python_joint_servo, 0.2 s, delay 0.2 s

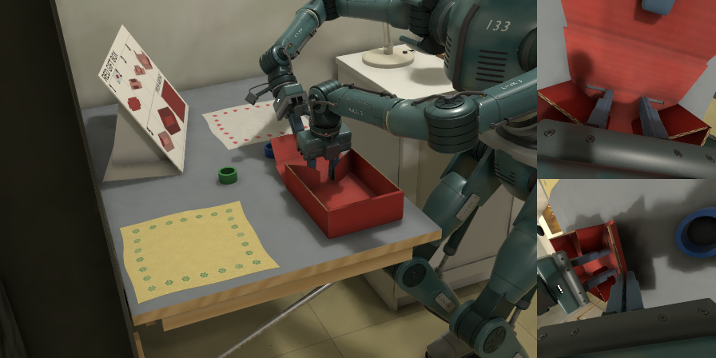R joints 89 74 -103 109 -55 53 -156, 414 -227 844, 6 67 -74, -8 -73 -68, 3. L joints 81 0 -93 79 85 -76 -16, 423 -120 796, -2 -17 -98, -99 10 0, 40. Torso joints 301. Base. Camera 1049 950 1488, -36 -79 -49, -89 45 -7
right.servo_j([1.546, 1.292, -1.801, 1.906, -0.965, 0.921, -2.729])
right.gripper.move(0.003)
left.servo_j([1.420, -0.008, -1.625, 1.378, 1.483, -1.324, -0.284])
left.gripper.move(0.040)
torso.move(0.301)
base.move(0.000, 0.000, 0.000)

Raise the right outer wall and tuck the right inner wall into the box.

right.servo_j([1.626, 1.236, -1.814, 1.951, -1.148, 0.991, -2.504])
right.gripper.move(0.000)
left.servo_j([1.415, -0.008, -1.628, 1.375, 1.480, -1.319, -0.287])
